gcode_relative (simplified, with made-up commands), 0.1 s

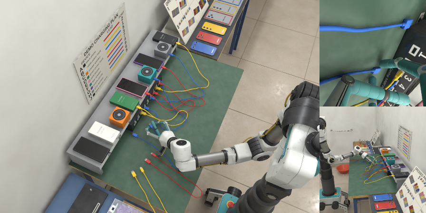R 615 -107 3, 73 -41 -54, 47 -27 84, 49, tips 0 53 154, 17 10 199, -17 10 200. Base. Camera 223 572 1385, 25 -49 -83, -90 -44 -1

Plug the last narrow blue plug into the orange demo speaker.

G91 G1 X0.0 Y0.0 Z0.0 A0.0 B0.0 C0.0 S42.6
